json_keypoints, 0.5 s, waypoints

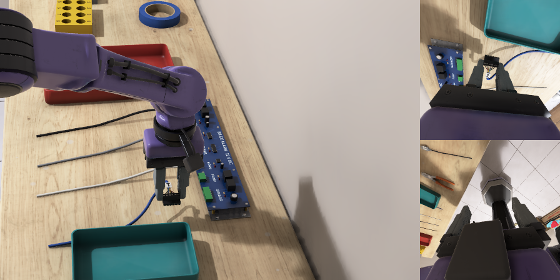R 421 55 1128, 0 0 -100, 0 -100 0, 94. L 382 638 866, 0 0 -100, -71 -70 0, 29. Camera 846 -79 1645, -38 69 -61, 84 54 8
{"right": {"points": [420.6, 55.2, 1247.9, 420.6, 112.2, 1127.9, 420.6, -1.8, 1127.9]}, "left": {"points": [382.5, 638.7, 986.2, 364.8, 620.7, 866.3, 399.8, 655.5, 866.1]}}

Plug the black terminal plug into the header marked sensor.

{"right": {"points": [420.5, 55.3, 1248.0, 420.5, 112.3, 1128.0, 420.4, -1.7, 1128.0]}, "left": {"points": [376.9, 654.6, 987.3, 376.9, 634.5, 867.3, 378.5, 674.8, 867.3]}}
